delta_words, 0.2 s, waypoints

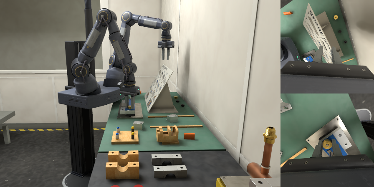R -62 381 1248, 0 100 0, -87 0 49, 26. L 184 127 1610, 0 100 0, 88 0 -48, 25. Base. Camera 449, 0 24 97, 100 0 0

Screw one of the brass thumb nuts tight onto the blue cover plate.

R right 1 up 1 away 4 cw 51 close 26 L down 1 away 1 tipaway 0 B500500500
